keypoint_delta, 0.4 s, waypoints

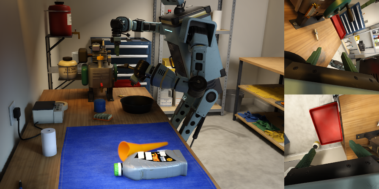R -178 333 2173, 0 100 0, 19 0 -98, 110. L -25 429 1752, -15 52 84, 59 -64 50, 65. Base. Camera 1353, 1 29 96, 100 -2 0

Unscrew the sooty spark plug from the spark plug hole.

R500500500 L496527576425564463435511414 B500500500
